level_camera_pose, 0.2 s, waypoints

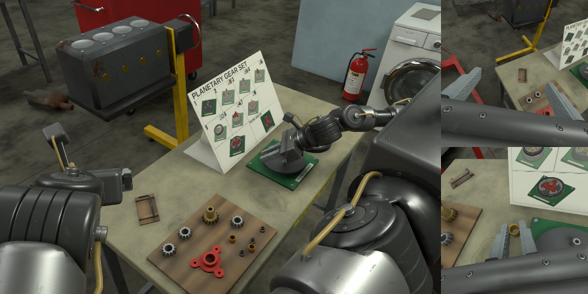R 150 718 818, -76 62 16, 21 0 98, 18. L -221 418 414, -25 56 79, 97 8 24, 110. Base. Camera 821, 1 64 77, 100 -1 0
R538680454424562516521500598018 L445605353475556579597508524110 B500500500

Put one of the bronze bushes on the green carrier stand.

R549679463426562526533500594000
